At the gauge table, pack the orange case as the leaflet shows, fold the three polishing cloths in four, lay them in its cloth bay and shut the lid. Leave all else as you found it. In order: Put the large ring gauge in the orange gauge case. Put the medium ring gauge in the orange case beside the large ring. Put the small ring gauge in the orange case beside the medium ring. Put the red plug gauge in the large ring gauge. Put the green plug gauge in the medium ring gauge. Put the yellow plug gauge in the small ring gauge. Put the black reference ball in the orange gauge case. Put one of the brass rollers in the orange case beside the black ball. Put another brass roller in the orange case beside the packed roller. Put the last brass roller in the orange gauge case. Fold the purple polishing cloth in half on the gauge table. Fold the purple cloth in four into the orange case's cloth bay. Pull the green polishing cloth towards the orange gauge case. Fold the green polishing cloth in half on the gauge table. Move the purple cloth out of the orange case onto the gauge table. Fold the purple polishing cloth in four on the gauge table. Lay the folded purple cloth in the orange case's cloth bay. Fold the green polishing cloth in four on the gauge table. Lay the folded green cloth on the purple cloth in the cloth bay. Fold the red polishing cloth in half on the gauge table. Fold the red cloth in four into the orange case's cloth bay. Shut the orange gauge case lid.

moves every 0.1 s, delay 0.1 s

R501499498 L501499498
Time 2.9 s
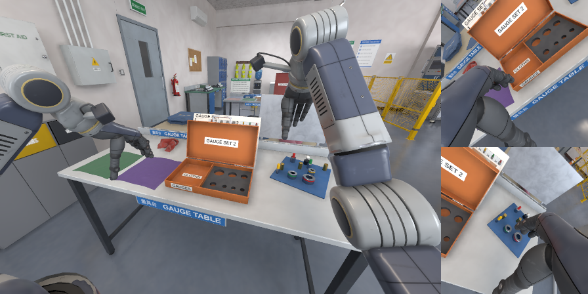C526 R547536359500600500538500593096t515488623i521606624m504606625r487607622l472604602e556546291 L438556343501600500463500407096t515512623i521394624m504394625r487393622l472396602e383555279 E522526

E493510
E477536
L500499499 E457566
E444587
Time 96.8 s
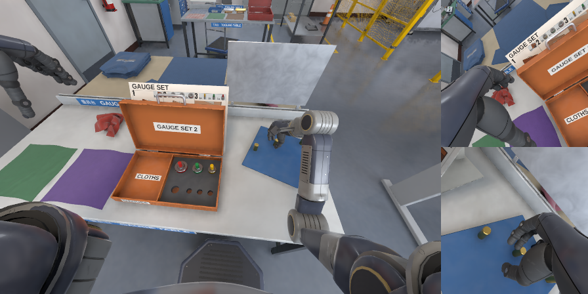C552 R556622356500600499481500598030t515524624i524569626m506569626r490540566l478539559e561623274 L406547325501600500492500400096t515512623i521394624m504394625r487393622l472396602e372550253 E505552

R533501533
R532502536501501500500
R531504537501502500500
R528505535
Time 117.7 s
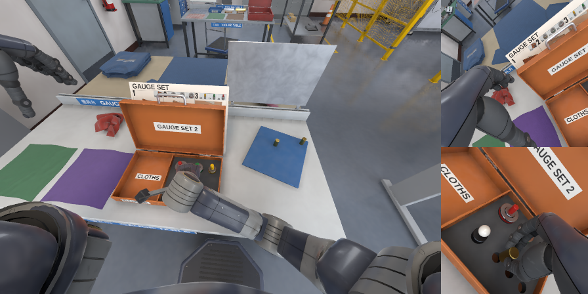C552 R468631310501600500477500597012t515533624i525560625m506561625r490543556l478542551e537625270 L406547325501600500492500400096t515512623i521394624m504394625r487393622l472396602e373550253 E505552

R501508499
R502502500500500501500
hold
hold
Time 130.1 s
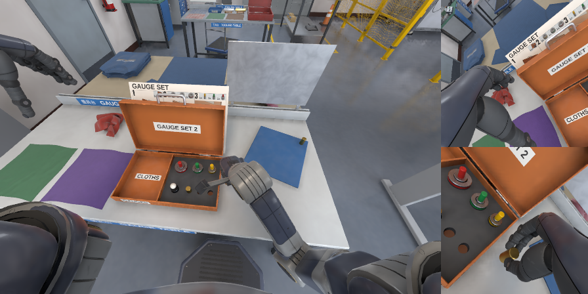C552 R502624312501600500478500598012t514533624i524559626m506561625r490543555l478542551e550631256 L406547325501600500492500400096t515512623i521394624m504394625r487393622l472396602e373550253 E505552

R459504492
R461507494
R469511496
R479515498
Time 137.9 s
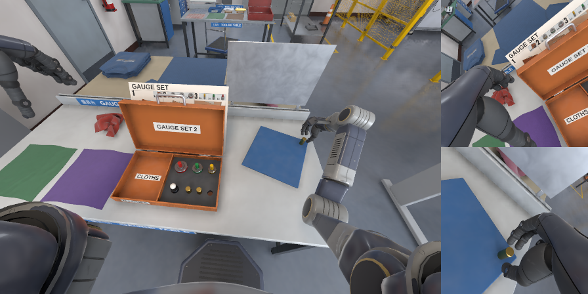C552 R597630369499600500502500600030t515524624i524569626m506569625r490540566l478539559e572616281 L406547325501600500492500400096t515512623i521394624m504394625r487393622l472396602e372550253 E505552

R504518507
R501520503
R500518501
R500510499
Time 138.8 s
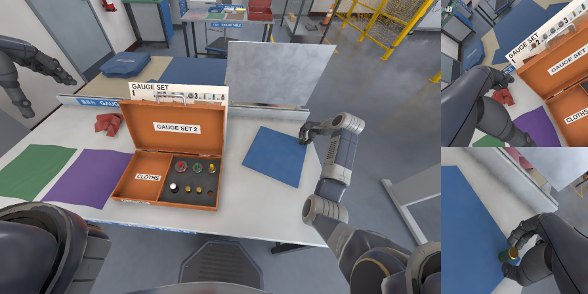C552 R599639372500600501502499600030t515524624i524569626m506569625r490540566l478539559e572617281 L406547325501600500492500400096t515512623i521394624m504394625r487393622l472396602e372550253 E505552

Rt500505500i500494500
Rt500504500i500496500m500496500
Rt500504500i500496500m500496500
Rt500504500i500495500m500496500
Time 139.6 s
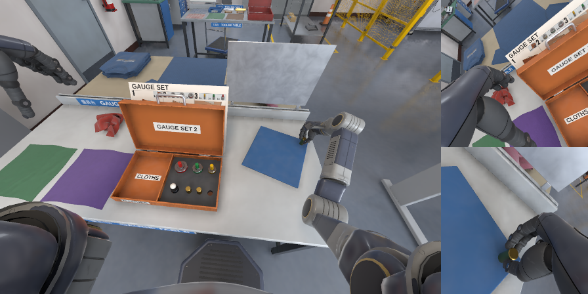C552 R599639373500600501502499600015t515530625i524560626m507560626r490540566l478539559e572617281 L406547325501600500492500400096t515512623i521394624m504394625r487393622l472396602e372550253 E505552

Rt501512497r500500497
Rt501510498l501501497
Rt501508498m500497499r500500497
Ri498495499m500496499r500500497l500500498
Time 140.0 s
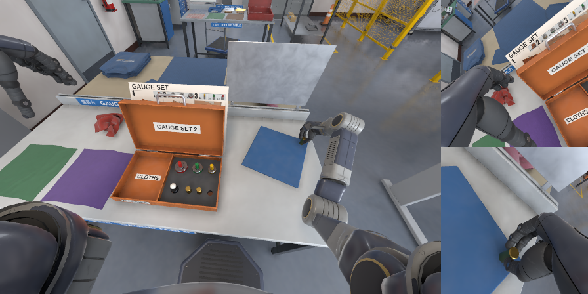C552 R598639372500600500502500600013t515533624i524560625m506561625r490540563l479540556e572617281 L406547325501600500492500400096t515512623i521394624m504394625r487393622l472396602e372550253 E505552

Rt501508498l500500498
Rr500500497l500500498
Rt501509497l500501498
Ri499494498r500501497l500501498
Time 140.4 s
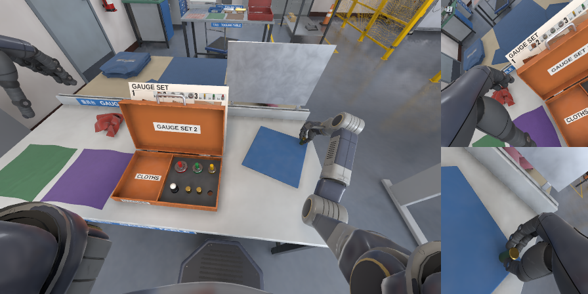C552 R598639373500600501502499600013t515533624i523560626m506561625r490540560l479540554e572617281 L406547325501600500492500400096t515512623i521394624m504394625r487393622l472396602e372550253 E505552

Rl500501498
Rt501510497r500501498l500501498
Rm500496498
Rr499501499
hold
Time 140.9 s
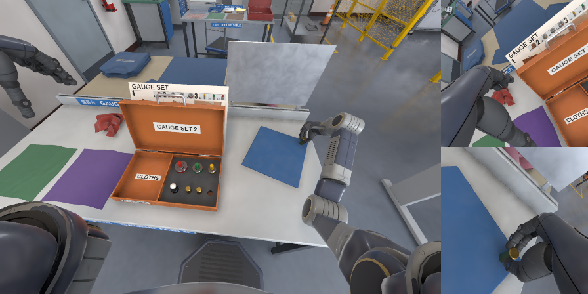C552 R598639373500600501502499600013t515533624i523560626m506561625r490541557l478542551e572617281 L406547325501600500492500400096t515512623i521394624m504394625r487393622l472396602e372550253 E505552

Rt500511497r500501499
Rr500501499
R500497499i499494498
R500487499r500501499
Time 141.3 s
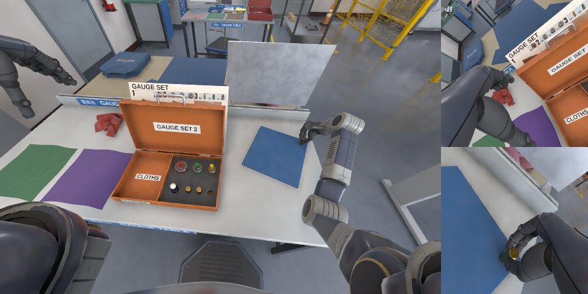C552 R598639372500600501502500600012t514533624i523560626m506561625r490542556l478542551e572617281 L406547325501600500492500400096t515512623i521394624m504394625r487393622l472396602e372550253 E505552

R500477498t501511497m500495499
R499474496
R496477492
R489484487500499500500
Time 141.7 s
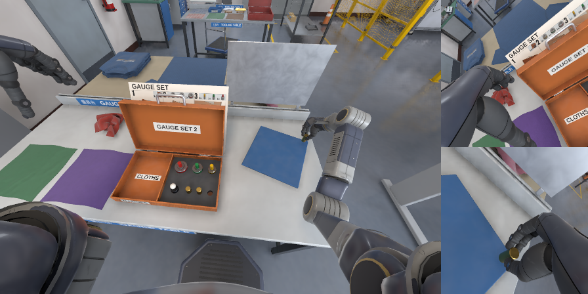C552 R598632372500600501502499600012t514533624i524560626m506561625r490543556l478542551e573615282 L406547325501600500492500400096t515512623i521394624m504394625r487393622l472396602e372550253 E505552

R480490481
R472493475499498500500
R467493471499498500500
R462495469500497500500
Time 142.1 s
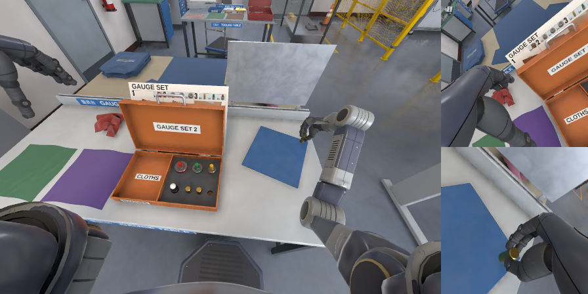C552 R590626364500600500500500600012t514533624i524560626m506561625r490543556l478542551e570619279 L406547325501600500492500400096t515512623i521394624m504394625r487393622l472396602e372550253 E505552

R459496468500497500500
R459497468499497500500
R460498469499497500500
R462499472499497501500
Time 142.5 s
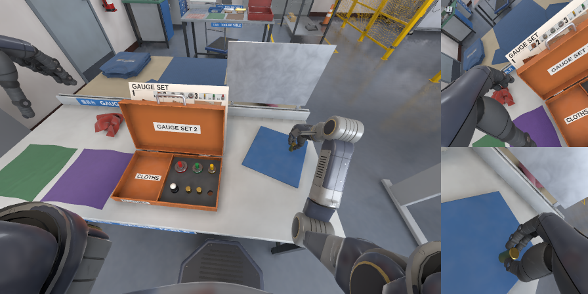C552 R572624350501600500496500600012t514533624i524560626m506561625r490543556l478542551e563625269 L406547325501600500492500400096t515512623i521394624m504394625r487393622l472396602e372550253 E505552

R465500474499497501500
R466500475500497500500
R466499475500497500500
R466499475499497500500
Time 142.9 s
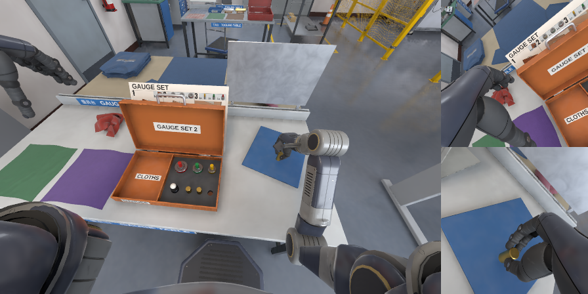C552 R556624339501600500492500600012t514533624i524560626m506561625r490543556l478542551e558629261 L406547325501600500492500400096t515512623i521394624m504394625r487393622l472396602e372550253 E505552

R466500476499496501500m500494497
R466500477500496501500
R465500477500497500500
R465499477500497500500
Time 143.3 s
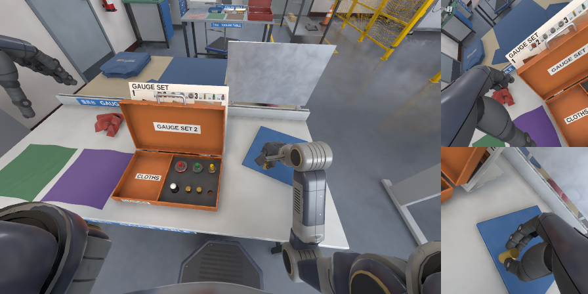C552 R540624328500600500486500599012t514533624i524559625m506561625r490543556l478542551e555631254 L406547325501600500492500400096t515512623i521394624m504394625r487393622l472396602e372550253 E505552

R465499478500497500500
R464500480500497500500
R464500481500497501500
R464500482499497501500
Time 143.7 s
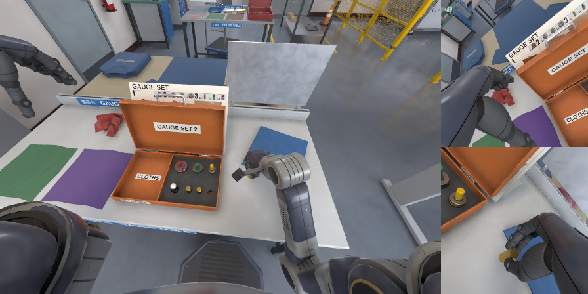C552 R524624319501600500482500598012t514533624i524559625m506561625r490543556l478542551e553632250 L406547325501600500492500400096t515512623i521394624m504394625r487393622l472396602e372550253 E505552

R463500483499497500500
R462500485500497500500
R461502486
R460504488500498501500
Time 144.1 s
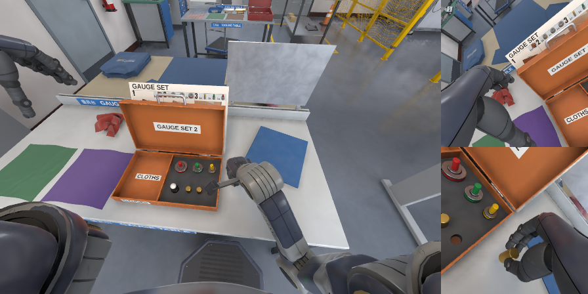C552 R507625312501600500478500598012t514533624i524559625m506561625r490543556l478542551e552631253 L406547325501600500492500400096t515512623i521394624m504394625r487393622l472396602e373550253 E505552

R462506491
R469511495
R478516497
R489516499
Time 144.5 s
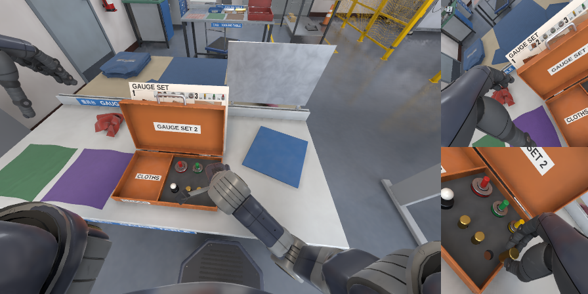C552 R491628308501600500476501597012t514533624i524559625m506561625r490543556l478542551e548630258 L406547325501600500492500400096t515512623i521394624m504394625r487393622l472396602e373550253 E505552

R497514499
R500508499
R501502499
R501500499
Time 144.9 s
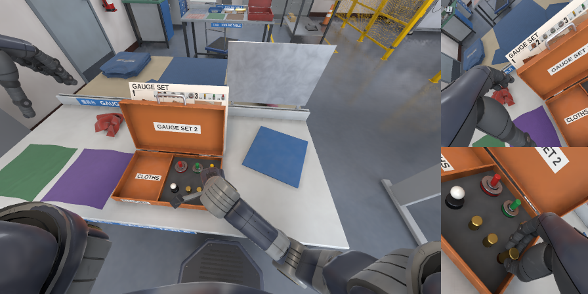C552 R488634308500600500476500597012t514533624i524559625m506561625r490543556l478542551e549631255 L406547325501600500492500400096t515512623i521394624m504394625r487393622l472396602e373550253 E505552

hold
hold
R502499499501500501500
R502500498501500502500
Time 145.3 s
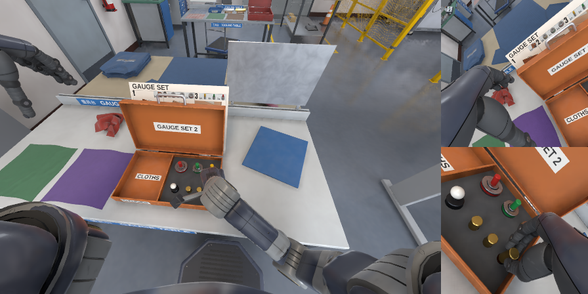C552 R488634308500600500476500597012t514533624i524559625m506561625r490543556l478542551e549631254 L406547325501600500492500400096t515512623i521394624m504394625r487393622l472396602e373550253 E505552

R502501499
R501502500
R501503499
R501503499
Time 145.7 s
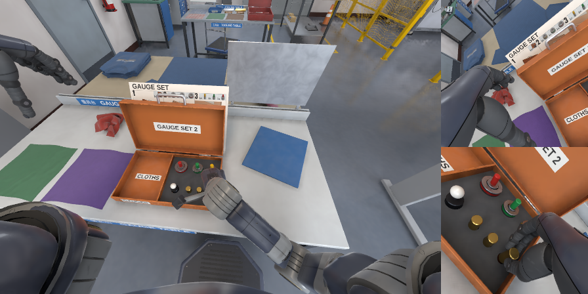C552 R488635308498600500476499597012t514533624i524559625m506561625r490543556l478542551e550631252 L406547325501600500492500400096t515512623i521394624m504394625r487393622l472396602e373550253 E505552

R501502499
R501502499
R501502499
R501502499
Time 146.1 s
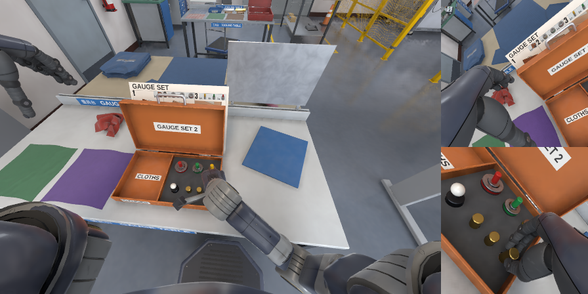C552 R488637308498600500476499597012t514533624i524559625m506561625r490543556l478542551e551632251 L406547325501600500492500400096t515512623i521394624m504394625r487393622l472396602e373550253 E505552

R501503499
R501503499
R501503499
R500502499
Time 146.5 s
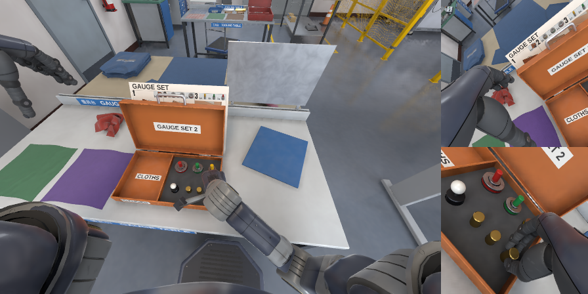C552 R488638308498600500476499597012t514533624i524559625m506561625r490543556l478542551e551632250 L406547325501600500492500400096t515512623i521394624m504394625r487393622l472396602e373550253 E505552

R500502499
R501502499
hold
hold
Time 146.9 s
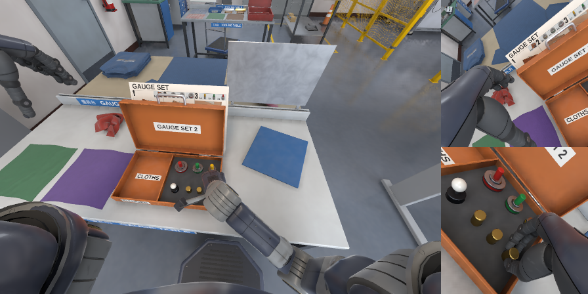C552 R488640308499600500476499597012t514533624i524559625m506561625r490543556l478542551e552632249 L406547325501600500492500400096t515512623i521394624m504394625r487393622l472396602e373550253 E505552

hold
R500500499t501506499i499497499m500497499
Rt500501500i500499500m500499500
Rt500499500i500502500m500502500
Rt500498500i500503500m500503500
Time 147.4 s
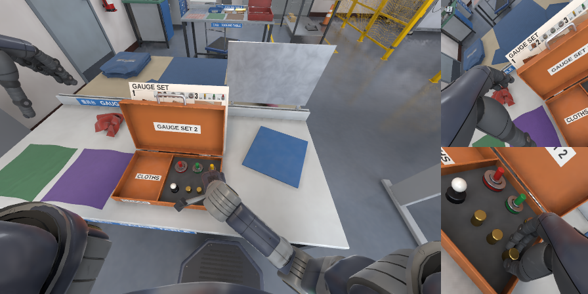C552 R488640308498600500476499597014t514532625i524560626m506561625r490543556l478542551e552632249 L406547325501600500492500400096t515512623i521394624m504394625r487393622l472396602e373550253 E505552

Rt500496500i500504500m500504500
R501499499t500493500i500508500m500507500r500499502l500499501
Rt500495500m500505500r500497503l500500503
Rt501497500r500498506l500499503
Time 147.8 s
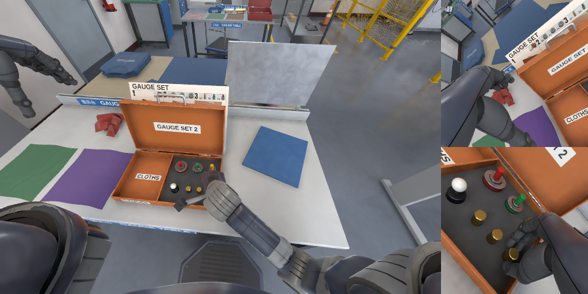C552 R488640308498600500476499597025t514526625i524566626m506567625r490542557l478541552e552632249 L406547325501600500492500400096t515512623i521394624m504394625r487393622l472396602e373550253 E505552

Rr500499504l501498506
Rr500500503
Rr500500502l500500503
Rr500500502l500500502
